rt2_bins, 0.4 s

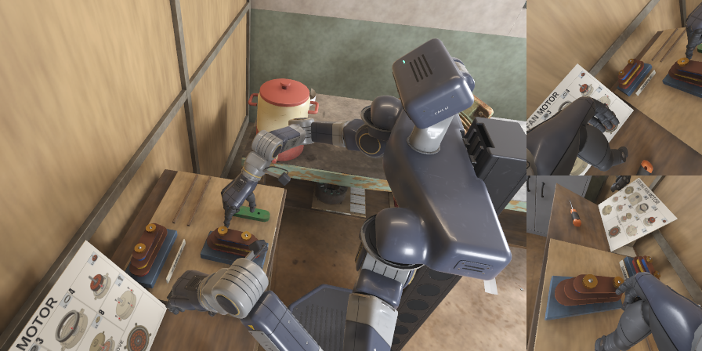R 441 6 115, 0 1 -100, 59 81 1, 57, tips 15 -3 124, 12 93 126, 6 44 74, -10 40 66, -21 39 60. L 439 332 215, -1 0 -100, -94 33 0, 40, tips 15 -19 124, 21 -74 126, 4 -74 126, -12 -75 122, -27 -76 110. Base. Camera 269 640 912, 12 -72 -69, -98 -20 4

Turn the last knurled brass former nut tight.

0 127 144 128 128 128 128 99 128 128 128 130 130 128 128 128 128 128 128 128 128 128 128 128 128 128 128 128 128 149 128 128 128 128 128 128 128 128 128 128 128 128 128 128 128 128 128 128
